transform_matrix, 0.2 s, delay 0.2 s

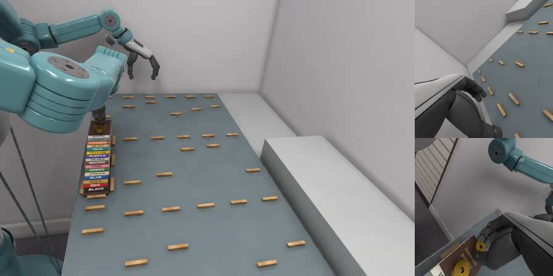R 335 170 82, 0 0 -100, -26 97 0, 15, tips 14 32 124, 24 63 125, 6 61 124. L 473 459 103, 0 0 -100, -100 0 0, 66, tips 15 -7 124, 21 -87 126, 4 -87 125. Base. Camera 413 -629 512, 26 81 -52, 97 -24 10
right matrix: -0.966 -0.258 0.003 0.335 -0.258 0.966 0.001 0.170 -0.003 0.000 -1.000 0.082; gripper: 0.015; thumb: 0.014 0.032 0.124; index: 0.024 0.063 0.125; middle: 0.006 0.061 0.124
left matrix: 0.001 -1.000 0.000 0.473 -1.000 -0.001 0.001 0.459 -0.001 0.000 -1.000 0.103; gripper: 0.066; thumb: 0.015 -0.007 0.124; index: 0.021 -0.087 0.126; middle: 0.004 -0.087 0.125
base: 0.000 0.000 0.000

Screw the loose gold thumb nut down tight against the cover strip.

right matrix: -0.992 0.124 0.005 0.334 0.124 0.992 0.005 0.171 -0.004 0.006 -1.000 0.082; gripper: 0.000; thumb: 0.018 0.057 0.115; index: 0.022 0.050 0.121; middle: 0.006 0.050 0.120
left matrix: 0.001 -1.000 0.001 0.473 -1.000 -0.001 0.001 0.459 -0.001 -0.001 -1.000 0.104; gripper: 0.065
